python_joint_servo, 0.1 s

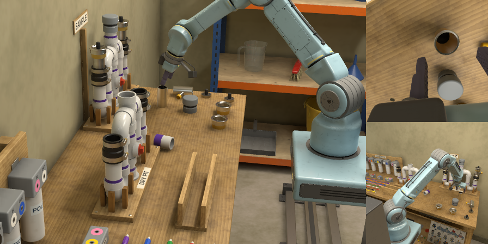R joints 37 44 19 89 -25 35 -11, 642 -255 112, 34 -6 -94, -19 -98 0, 62. Torso joints 446. Base. Camera 320 1758 903, 11 -90 -42, -99 -14 3
arm.servo_j([0.650, 0.771, 0.336, 1.551, -0.440, 0.604, -0.185])
arm.gripper.move(0.062)
torso.move(0.446)
base.move(0.000, 0.000, 0.000)

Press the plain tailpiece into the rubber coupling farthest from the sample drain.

arm.servo_j([0.650, 0.794, 0.326, 1.533, -0.443, 0.597, -0.185])
